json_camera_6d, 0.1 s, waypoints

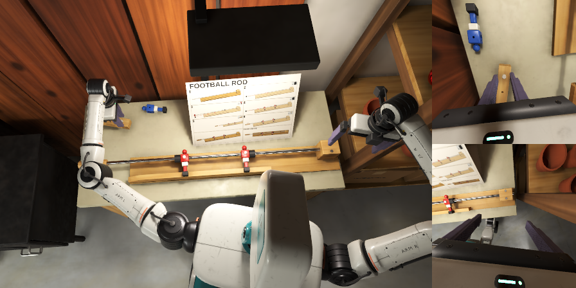R 437 3 970, 0 34 94, 98 18 -6, 128. L -401 -101 1276, 0 35 94, 7 94 -35, 34. Base. Camera 1216, 0 -34 -94
{"right": {"position": [0.437, 0.003, 0.970], "rotation": [0.190, -0.923, 0.334, 0.982, 0.179, -0.064], "gripper": 0.128}, "left": {"position": [-0.401, -0.101, 1.276], "rotation": [0.998, -0.063, 0.025, 0.068, 0.936, -0.346], "gripper": 0.034}, "base": [0.000, 0.000, 0.000]}

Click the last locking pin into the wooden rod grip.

{"right": {"position": [0.437, 0.004, 0.970], "rotation": [0.190, -0.923, 0.334, 0.982, 0.179, -0.064], "gripper": 0.128}, "left": {"position": [-0.401, -0.099, 1.282], "rotation": [0.998, -0.061, 0.028, 0.067, 0.938, -0.341], "gripper": 0.000}, "base": [0.000, 0.000, 0.000]}
